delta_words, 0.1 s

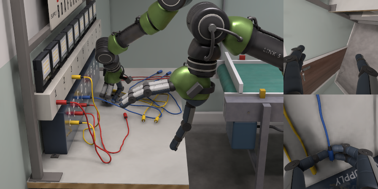R -126 645 1548, -10 99 -2, -49 -7 -87, 10, tips 0 -14 127, 12 11 130, -12 16 130. L 14 384 813, -71 70 -4, 70 71 4, 126, tips 0 75 145, 12 -74 147, -12 -74 147. Base. Camera 645, -1 37 93, 100 2 0

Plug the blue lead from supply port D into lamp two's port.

R right 1 down 6 near 4 tipaway 0 close 5t500503499i500496498m500495498 L left 1 away 1 tipaway 0i500500500 B500500500
